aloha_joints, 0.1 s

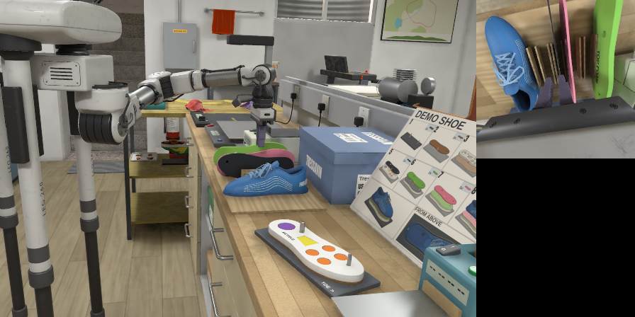R joints -83 100 80 101 -100 -99 145, 666 267 138, 0 4 -100, -27 96 4, 13. Torso joints 685. Base. Camera 626 -1043 445, -2 96 -27, 100 4 4
[-1.444, 1.749, 1.390, 1.758, -1.743, -1.723, 2.527, 0.12, 0.685, 0.000, 0.000, 0.000]

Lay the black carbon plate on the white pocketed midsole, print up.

[-1.454, 1.736, 1.393, 1.751, -1.728, -1.726, 2.609, 0.12, 0.685, 0.000, 0.000, 0.000]
